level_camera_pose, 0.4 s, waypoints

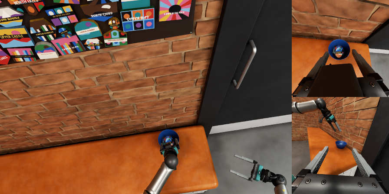R 352 1342 277, -90 7 43, 43 -3 90, 80. L -4 1331 406, -3 76 64, 96 -16 24, 78. Camera 2045, -9 88 47, 99 11 0
R588835319410507543543497590080 L499833351497576564596484524078

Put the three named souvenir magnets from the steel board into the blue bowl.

L499825344497577564596484524080
